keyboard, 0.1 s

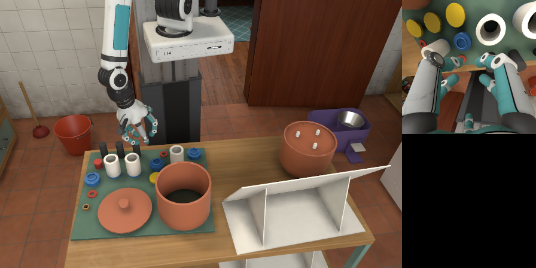R -191 784 852, 25 97 4, -44 8 89, 102, tips 0 -31 146, 29 -9 147, 17 23 147, -69 95 129, -27 -9 146. Base. Camera 922, 1 67 74, 100 -1 0

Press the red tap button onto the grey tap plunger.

> a20 f1 s4 i3 e8 l1
